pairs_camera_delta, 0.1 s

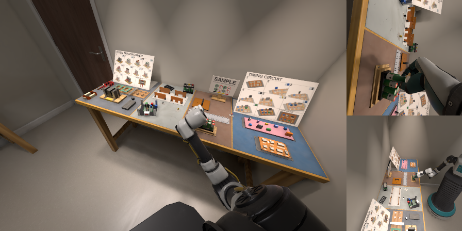R 172 18 694, 65 31 70, -41 -62 66, 5, tips 17 32 125, 16 61 126, 7 45 63, -11 43 56, -22 42 51. Base. Head -30 38. Camera 566, 4 -74 -67

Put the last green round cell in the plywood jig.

position x=+6 y=+0 z=+5 rotation rx=-0.1 ry=-0.3 rz=+0.4 grip=-5 thumb thumb_x=+1 thumb_y=+9 thumb_z=-2 index index_x=+1 index_y=-10 index_z=-3 middle middle_x=+0 middle_y=+0 middle_z=+0 ring ring_x=+0 ring_y=+0 ring_z=+0 little little_x=+1 little_y=-1 little_z=+0 | base forward=+0 left=+0 turn_left=+0.0 | head pan=+0.1 tilt=+0.0
